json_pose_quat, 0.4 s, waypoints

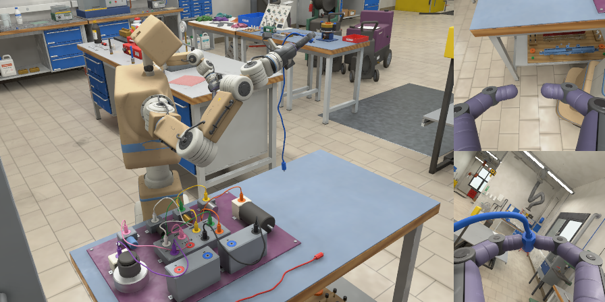R 502 -403 651, 87 38 31, 17 -82 54, 9, tips 0 -14 130, 0 11 131. L 390 309 206, 33 -67 -67, -92 -40 -6, 26, tips 0 22 130, 0 -21 131. Base. Camera -25 -1599 906, 18 88 -44, 97 -23 -4
{"right": {"position": [0.502, -0.403, 0.651], "rotation": [0.078, 0.513, 0.286, 0.806], "gripper": 0.009, "thumb": [0.000, -0.014, 0.130], "index": [0.000, 0.011, 0.131]}, "left": {"position": [0.390, 0.309, 0.206], "rotation": [0.201, 0.758, -0.510, 0.353], "gripper": 0.026, "thumb": [0.000, 0.022, 0.130], "index": [0.000, -0.021, 0.131]}, "base": [0.000, 0.000, 0.000]}

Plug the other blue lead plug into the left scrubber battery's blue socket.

{"right": {"rotation": [0.078, 0.514, 0.286, 0.805], "gripper": 0.000, "thumb": [0.000, 0.005, 0.117], "index": [0.000, -0.019, 0.105]}, "left": {"position": [0.390, 0.309, 0.205], "rotation": [0.195, 0.759, -0.510, 0.355], "index": [0.000, -0.022, 0.131]}, "base": [0.071, 0.052, -0.099]}
